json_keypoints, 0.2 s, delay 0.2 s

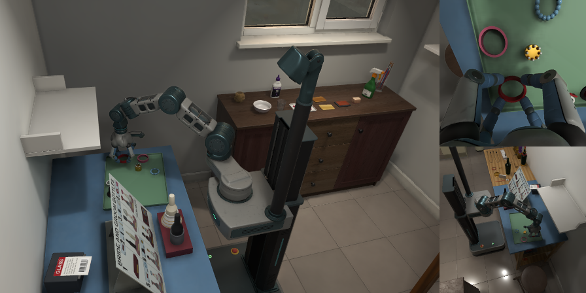R 498 -428 54, 0 0 -100, 82 57 0, 52, tips 0 -36 157, 35 0 157, 0 34 157, -36 0 157. Base. Camera 542 1027 1211, -28 -75 -60, -95 29 8
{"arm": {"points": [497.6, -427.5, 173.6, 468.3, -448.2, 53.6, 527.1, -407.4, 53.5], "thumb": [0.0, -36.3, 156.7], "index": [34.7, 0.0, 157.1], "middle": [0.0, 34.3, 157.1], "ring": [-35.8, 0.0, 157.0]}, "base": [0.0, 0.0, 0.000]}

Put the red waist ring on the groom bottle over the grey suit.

{"arm": {"points": [478.6, -357.4, 238.8, 455.9, -375.8, 119.0, 500.4, -340.1, 118.7], "thumb": [0.0, -28.0, 154.2], "index": [19.6, 0.0, 152.2], "middle": [0.0, 20.1, 151.8], "ring": [-20.6, 0.0, 152.1]}}
